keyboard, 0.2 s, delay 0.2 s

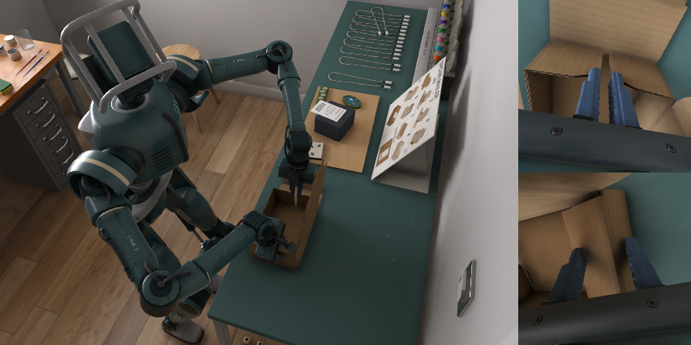R 7 1152 705, 29 93 21, -33 30 -90, 44. L 63 1147 913, -4 99 -12, 94 0 -34, 11. Base. Camera 1220, -4 75 66, 100 5 0

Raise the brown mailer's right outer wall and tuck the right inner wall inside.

R> a1 f4 s1 k4 e1 l2 x11 L> z3
